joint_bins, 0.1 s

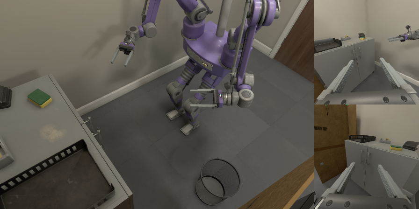R joints 16 37 160 85 51 89, 518 -155 841, 80 57 -19, 58 -82 -2, 70. L joints 45 32 159 86 87 85, 387 294 879, 71 -68 -18, -68 -73 2, 80. Torso joints 261. Camera 975 690 1666, -42 -46 -78, -79 61 6

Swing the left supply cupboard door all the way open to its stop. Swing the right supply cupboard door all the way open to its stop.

119 126 120 116 114 138 194 116 128 125 122 110 133 207 128
